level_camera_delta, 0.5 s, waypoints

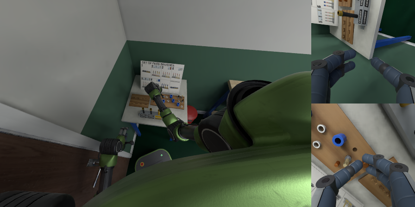R 15 816 525, 0 100 1, -66 1 -75, 1, tips 0 -9 146, 12 7 146, -12 11 147. L -207 731 191, 5 66 75, -4 75 -66, 26, tips 0 22 145, 12 -21 147, -12 -21 147. Base. Head -22 60. Camera 924, 0 87 50, 100 0 0

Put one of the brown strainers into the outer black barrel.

R414437422500490501499t500502500i500500501m500497500 L499500500500500500501t500500500i500500500m500500500 E501499
